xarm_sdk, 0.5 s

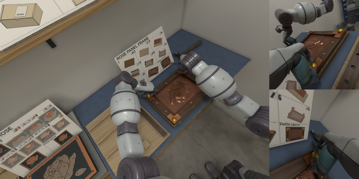R 749 -192 846, 3 -2 -100, 69 -72 4, 9, tips 24 37 132, 26 79 135, 9 56 78. L 712 134 846, -1 -5 -100, 32 95 -5, 10, tips 24 -37 133, 26 -78 135, 9 -56 78. Base. Camera 341 328 1607, 52 -16 -84, -52 -84 -16
right.set_servo_cartesian([749.1, -192.0, 846.0, 177.8, -0.4, 43.7])
right.set_gripper_position(67)
right.move_thumb(24.1, 37.4, 132.4)
right.move_index(26.4, 78.8, 134.6)
right.move_middle(9.0, 55.5, 78.4)
left.set_servo_cartesian([711.9, 134.2, 846.0, -177.0, 0.6, 161.3])
left.set_gripper_position(68)
left.move_thumb(23.9, -36.9, 132.6)
left.move_index(26.3, -78.1, 134.8)
left.move_middle(8.9, -55.6, 78.5)
base.move(0.0, 0.0, 0.0)

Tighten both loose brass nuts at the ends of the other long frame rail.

right.set_servo_cartesian([747.2, -189.8, 846.1, 177.3, 0.5, 0.7])
right.set_gripper_position(54)
right.move_thumb(24.2, 37.6, 132.2)
right.move_index(26.5, 78.3, 134.4)
right.move_middle(9.0, 55.1, 79.0)
left.set_servo_cartesian([709.7, 131.2, 846.6, -177.1, 0.0, 118.4])
left.set_gripper_position(50)
left.move_thumb(23.5, -37.6, 132.7)
left.move_index(26.4, -77.3, 134.7)
left.move_middle(8.9, -55.2, 79.0)
base.move(0.1, 0.1, 0.0)
